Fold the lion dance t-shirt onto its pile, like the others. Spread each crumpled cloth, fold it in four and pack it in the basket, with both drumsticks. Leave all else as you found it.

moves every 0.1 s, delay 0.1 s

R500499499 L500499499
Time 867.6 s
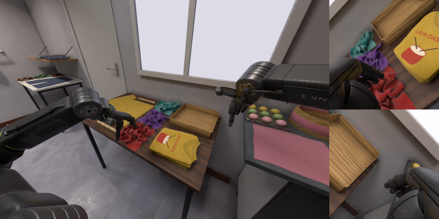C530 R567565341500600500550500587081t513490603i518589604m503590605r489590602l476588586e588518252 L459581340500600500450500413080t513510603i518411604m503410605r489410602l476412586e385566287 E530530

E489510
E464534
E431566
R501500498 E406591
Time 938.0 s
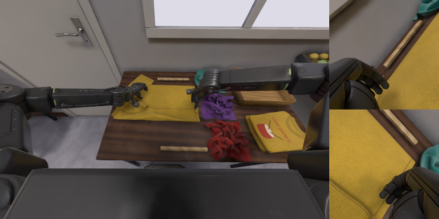C558 R539623332501595469499531595042t512512605i517567606m503567605r489567602l477569592e603546292 L469628355516594530456534417042t513488605i518433606m503433605r490433602l477431592e392562289 E500558

L507503512
hold
L503501505
hold
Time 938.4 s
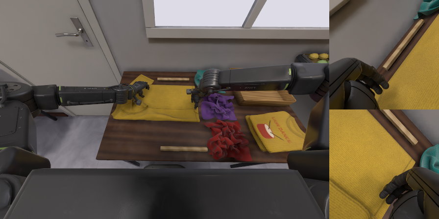C558 R539623332501595469499531595042t512512605i517567606m503567605r489567602l477569592e603546292 L471629358516594530456534417042t513488605i518433606m503433605r490433602l477431592e395562291 E500558

hold
hold
L498496493498500501500e499490501
L495492486496500502500
L493489479494500503500
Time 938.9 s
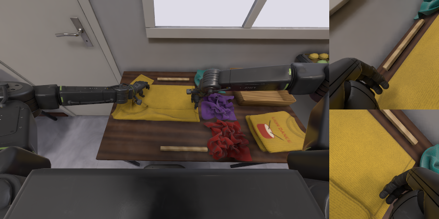C558 R539623332501595469499531595042t512512605i517567606m503567605r489567602l477569592e603546292 L471629359516594530456534417042t513488605i518433606m503433605r490433602l477431592e395562292 E500558

L491487474492500504500
L490488471491500505500
L489488469489500505500
L488489468488500506500
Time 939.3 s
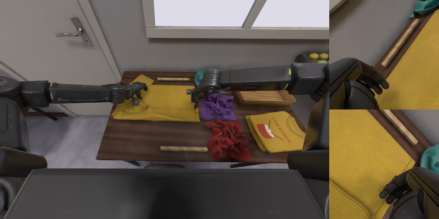C558 R539623332501595469499531595042t512512605i517567606m503567605r489567602l477569592e603546292 L469626352513596524455527415042t513488605i518433606m503433605r490433602l477431592e392556290 E500558

L488490468487500506500
L489493469487500507500
L489495471487500507500e495482494
L491496474486500507500e497487496
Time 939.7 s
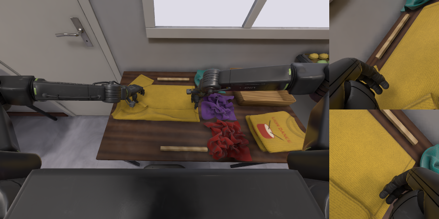C558 R539623332501595469499531595042t512512605i517567606m503567605r489567602l477569592e603546292 L465623342507599512454514412042t513488605i518433606m503433605r490433602l477431592e390549288 E500558

L491497476486500507500e497493496
L492500479485500507500e501494500
L493503482485500508500e503497503
L494507485486501508500e504500505
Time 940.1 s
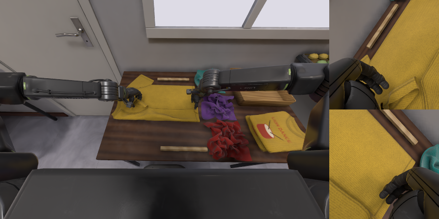C558 R539623332501595469499531595042t512512605i517567606m503567605r489567602l477569592e603546292 L462623335499600498453498411042t513488605i518433606m503433605r490433602l477431592e388546286 E500558

L495511488487501507500e506504507
L496514492490501505500e506506507
L498516495494500503500e507505508
L500519498e507507508
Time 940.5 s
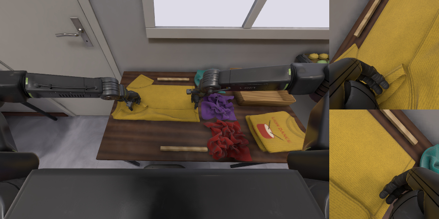C558 R539623332501595469499531595042t512512605i517567606m503567605r489567602l477569592e603546292 L459625330492598484454482413042t513488605i518433606m503433605r490433602l477431592e390546287 E500558

L500519499e505509506
L501515500
hold
hold
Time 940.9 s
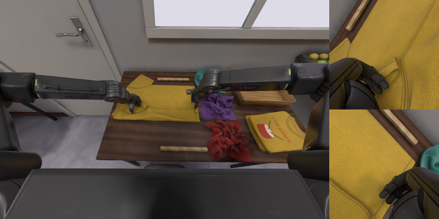C558 R539623332501595469499531595042t512512605i517567606m503567605r489567602l477569592e603546292 L459630330491598482454480414042t513488605i518433606m503433605r490433602l477431592e391549289 E500558

hold
hold
L501499502
L503499506
L504499508
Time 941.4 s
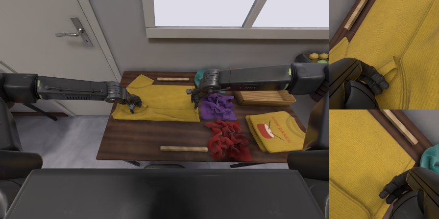C558 R539623332501595469499531595042t512512605i517567606m503567605r489567602l477569592e603546292 L459632330491598482454480414042t513488605i518433606m503433605r490433602l477431592e392549290 E500558

L505499509
L506500509
L506500510
L506500510
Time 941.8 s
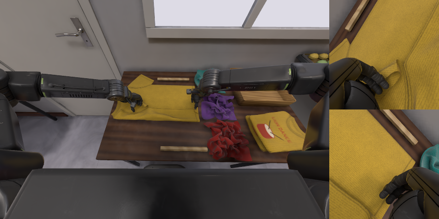C558 R539623332501595469499531595042t512512605i517567606m503567605r489567602l477569592e603546292 L461632333491598482454480414042t513488605i518433606m503433605r490433602l477431592e393549291 E500558

L505499510
L505499510500500501500
L505499509
hold
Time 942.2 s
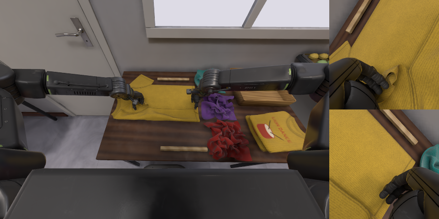C558 R539623332501595469499531595042t512512605i517567606m503567605r489567602l477569592e603546292 L462632336491598482454479414042t513488605i518433606m503433605r490433602l477431592e396549293 E500558

L503499503500500500500
hold
hold
hold
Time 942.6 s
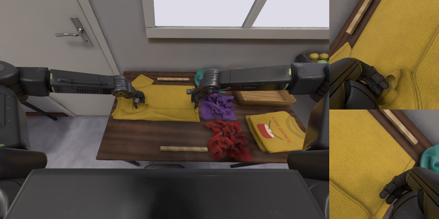C558 R539623332501595469499531595042t512512605i517567606m503567605r489567602l477569592e603546292 L463632338490598481454479414042t513488605i518433606m503433605r490433602l477431592e397549295 E500558

L502500503
L504500506
L505500509
L506500511
L507499512
